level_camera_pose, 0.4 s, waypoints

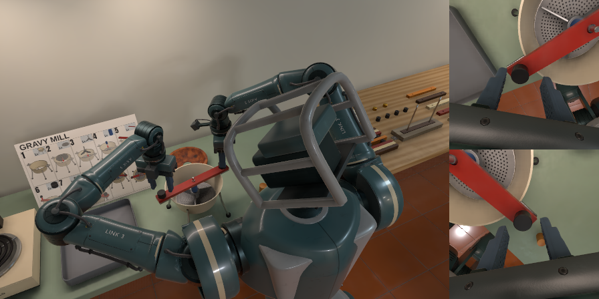R -35 722 792, 0 100 0, 1 0 100, 45. L -226 718 667, 0 100 0, 97 0 -24, 48. Base. Camera 925, -3 65 76, 100 4 0
R491680448500600500501500600045 L444679417500600500597500476048 B500500500

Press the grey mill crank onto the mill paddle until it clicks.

R520685454500600500460500591045 L473673428500600499600500491048
